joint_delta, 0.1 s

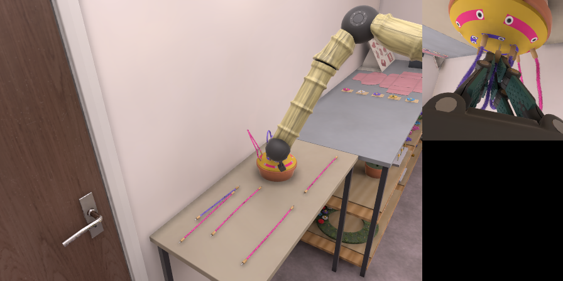R joints 109 8 29 95 70 80 -28, 827 -212 136, 41 -75 -52, 88 48 1, 6. Torso joints 743. Base. Camera 282 865 847, 56 -68 -48, -79 -61 -8

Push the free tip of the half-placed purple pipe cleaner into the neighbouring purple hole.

R497499499501498500504494 B500500500
